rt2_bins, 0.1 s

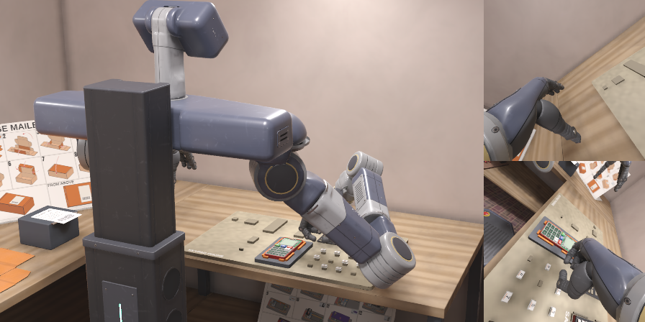R 432 -170 46, 2 -2 -100, 6 100 -2, 5, tips 17 32 107, 18 61 108, 6 43 73, -10 41 65, -22 39 59. L 467 250 162, 26 0 -97, -97 0 -26, 96, tips 15 12 123, 21 -106 124, 4 -106 125, -13 -107 122, -28 -104 102. Base. Camera -1191 -782 760, 86 44 -28, 45 -89 -2

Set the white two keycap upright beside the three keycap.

0 131 121 127 131 130 128 241 128 128 128 128 128 128 128 128 128 128 128 128 128 128 128 128 128 128 128 128 128 0 128 128 128 128 128 128 128 128 128 128 128 128 128 128 128 128 128 128
